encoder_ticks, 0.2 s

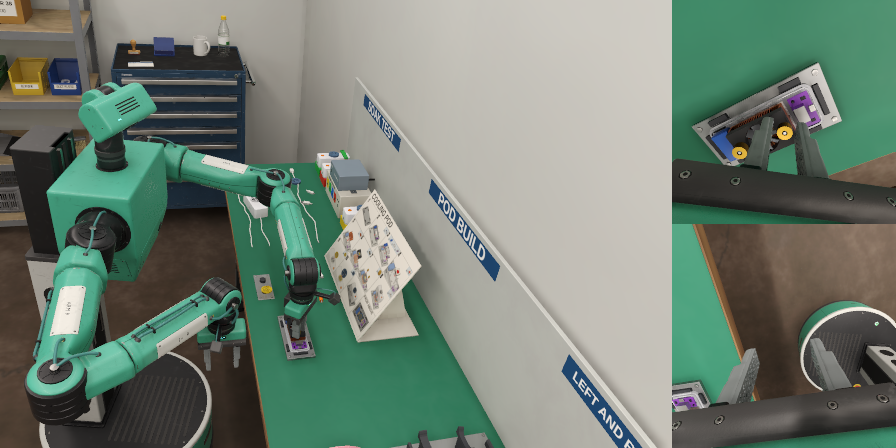R joints 76 80 -78 133 87 -90 -51, 402 -361 112, 1 0 -100, -97 -24 -1, 55. L joints 86 -6 -96 69 -92 84 52, 581 -165 52, 0 0 -100, -39 -92 0, 23. Torso joints 577. Base. Camera 587 -1340 1167, 5 84 -54, 100 1 10
2917,2959,1161,3561,3034,1019,1465,55,3022,1977,960,2828,998,3001,2643,23,577,0,0,2048

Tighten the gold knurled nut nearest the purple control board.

2917,2959,1161,3561,3034,1019,1465,55,3022,1977,960,2829,997,3000,2661,24,577,0,0,2048
